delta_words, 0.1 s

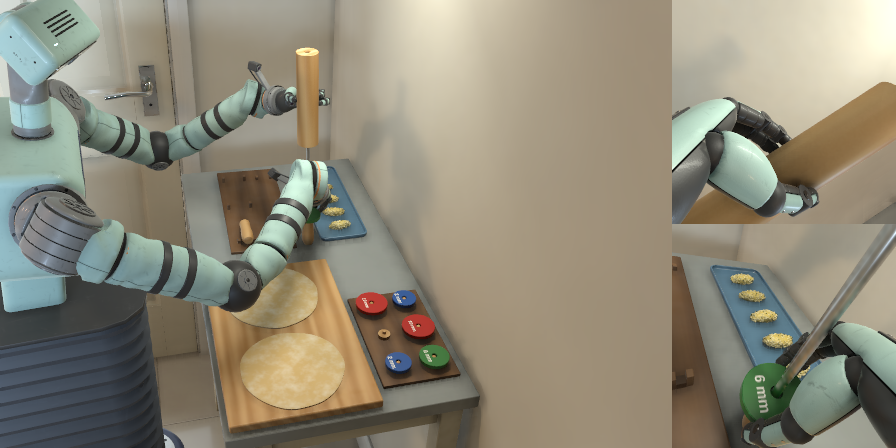R -31 897 1370, -29 93 22, 60 0 80, 55, tips 13 3 105, 18 70 105, 4 71 105. L -37 620 1375, 16 -32 -93, -98 2 -18, 39, tips 13 -13 105, 18 -64 105, 3 -64 105. Base. Camera 979, 2 56 83, 100 -3 0

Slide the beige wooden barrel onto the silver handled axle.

R right 8 up 2 near 6 open 7t500495500i500506500m500505500 L down 20 near 1 tipaway 0 close 15t503475494i500514497m500509498
